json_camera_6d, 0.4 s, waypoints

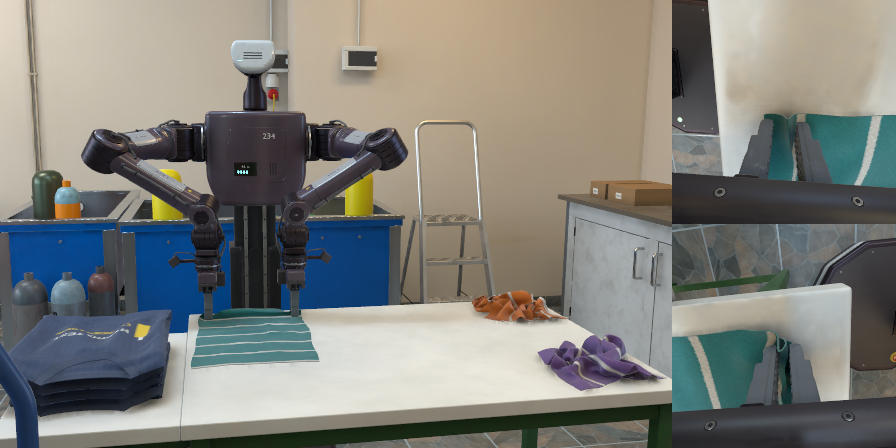R -337 240 1880, 0 99 11, -15 -11 98, 10. L -112 234 1920, -1 99 15, 15 15 -98, 19. Base. Camera 1349, 0 -99 -16
{"right": {"position": [-0.337, 0.240, 1.880], "rotation": [-0.988, 0.018, -0.152, -0.153, -0.107, 0.982], "gripper": 0.010}, "left": {"position": [-0.112, 0.234, 1.920], "rotation": [0.989, -0.017, 0.150, 0.151, 0.149, -0.977], "gripper": 0.019}, "base": [0.000, 0.000, 0.000]}

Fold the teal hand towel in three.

{"right": {"position": [-0.337, 0.243, 1.877], "rotation": [-0.988, 0.017, -0.153, -0.154, -0.082, 0.985], "gripper": 0.003}, "left": {"position": [-0.111, 0.239, 1.916], "rotation": [0.988, -0.024, 0.154, 0.156, 0.132, -0.979], "gripper": 0.004}, "base": [0.000, 0.000, 0.000]}
